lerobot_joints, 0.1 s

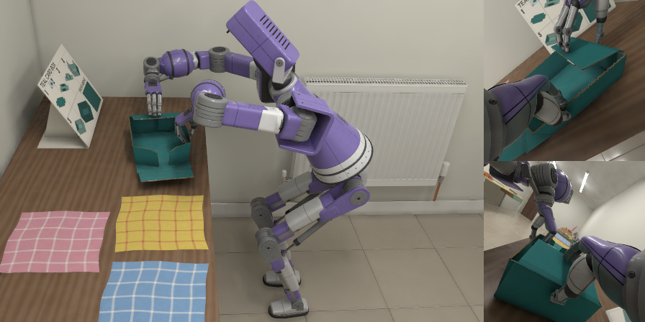R joints -58 132 90 64 155 -78 -89, 577 -170 97, -4 48 -87, -6 87 48, 78, tips 15 1 124, 21 93 126, 4 94 124, -12 94 122. L joints 142 16 -103 119 66 -83 106, 462 -46 61, -7 0 -100, -100 0 7, 0, tips 16 -40 124, 21 -53 124, 4 -51 124, -13 -48 121. Torso joints 267. Base. Camera 470 1662 1051, -11 -84 -54, -99 9 6
{"right_j1.pos": -58.1, "right_j2.pos": 131.7, "right_j3.pos": 90.1, "right_j4.pos": 64.3, "right_j5.pos": 155.1, "right_j6.pos": -77.5, "right_j7.pos": -88.6, "right_grip.pos": 81, "right_thumb_x.pos": 14.9, "right_thumb_y.pos": 0.9, "right_thumb_z.pos": 124.4, "right_index_x.pos": 21.5, "right_index_y.pos": 93.1, "right_index_z.pos": 125.6, "right_middle_x.pos": 3.8, "right_middle_y.pos": 93.9, "right_middle_z.pos": 124.4, "right_ring_x.pos": -12.3, "right_ring_y.pos": 93.6, "right_ring_z.pos": 122.0, "left_j1.pos": 141.7, "left_j2.pos": 15.8, "left_j3.pos": -103.1, "left_j4.pos": 118.6, "left_j5.pos": 66.5, "left_j6.pos": -82.9, "left_j7.pos": 106.1, "left_grip.pos": 0, "left_thumb_x.pos": 15.5, "left_thumb_y.pos": -39.7, "left_thumb_z.pos": 123.6, "left_index_x.pos": 20.7, "left_index_y.pos": -52.8, "left_index_z.pos": 124.1, "left_middle_x.pos": 3.9, "left_middle_y.pos": -50.8, "left_middle_z.pos": 124.5, "left_ring_x.pos": -12.7, "left_ring_y.pos": -48.2, "left_ring_z.pos": 121.4, "t1.pos": 266.7, "forward.pos": 0.0, "left.pos": 0.0, "turn_left.pos": 0.0}

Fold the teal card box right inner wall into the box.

{"right_j1.pos": -58.1, "right_j2.pos": 131.9, "right_j3.pos": 90.0, "right_j4.pos": 63.9, "right_j5.pos": 155.0, "right_j6.pos": -77.7, "right_j7.pos": -88.6, "right_grip.pos": 81, "right_thumb_x.pos": 15.1, "right_thumb_y.pos": 0.7, "right_thumb_z.pos": 124.4, "right_index_x.pos": 20.5, "right_index_y.pos": 93.1, "right_index_z.pos": 125.6, "right_middle_x.pos": 3.8, "right_middle_y.pos": 92.9, "right_middle_z.pos": 125.4, "right_ring_x.pos": -12.3, "right_ring_y.pos": 93.8, "right_ring_z.pos": 122.0, "left_j1.pos": 140.8, "left_j2.pos": 16.1, "left_j3.pos": -103.2, "left_j4.pos": 116.6, "left_j5.pos": 67.6, "left_j6.pos": -81.7, "left_j7.pos": 103.9, "left_grip.pos": 0, "left_thumb_x.pos": 19.1, "left_thumb_y.pos": -69.4, "left_thumb_z.pos": 108.2, "left_index_x.pos": 20.2, "left_index_y.pos": -37.7, "left_index_z.pos": 117.1, "left_middle_x.pos": 4.6, "left_middle_y.pos": -43.3, "left_middle_z.pos": 120.8, "left_ring_x.pos": -11.3, "left_ring_y.pos": -44.2, "left_ring_z.pos": 119.6, "t1.pos": 266.4, "forward.pos": 0.0, "left.pos": -0.1, "turn_left.pos": 0.0}
